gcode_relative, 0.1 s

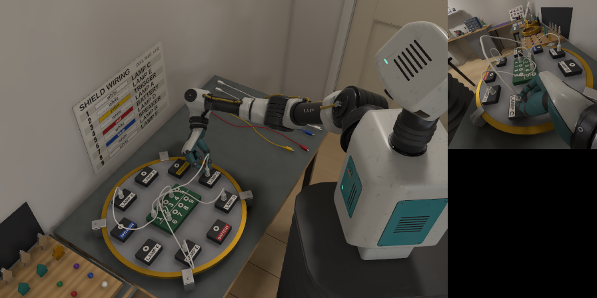R 367 -400 86, -46 63 -63, 82 58 -2, 0, tips 16 36 124, 16 56 125, 6 45 63, -10 43 56, -22 42 51. Base. Camera 362 520 1142, -4 -69 -72, -100 6 0

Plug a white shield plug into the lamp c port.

G91 G1 X-0.3 Y-0.3 Z-1.0 A0.0 B0.0 C0.0 S0.4
